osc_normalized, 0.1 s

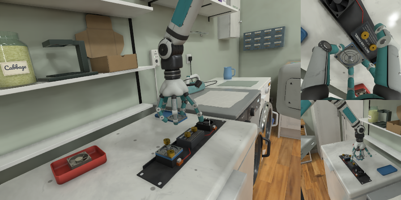R 531 227 85, 0 0 -100, -49 87 0, 63, tips 0 -40 146, 89 -29 145, 23 32 146, -23 32 146, -97 -32 142. Base. Camera -27 470 313, 94 -25 -24, -29 -95 -11

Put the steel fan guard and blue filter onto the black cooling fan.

[0.013, -0.151, 0.002, 0.000, 0.007, 0.014, 0.39, 0.000, 0.000, 0.000, 0.000, 0.000, 0.000, 0.000, 0.000, 0.000, 0.000, 0.000, 0.000, 0.000, 0.000, 0.000, 0.000, 0.000, 0.000]
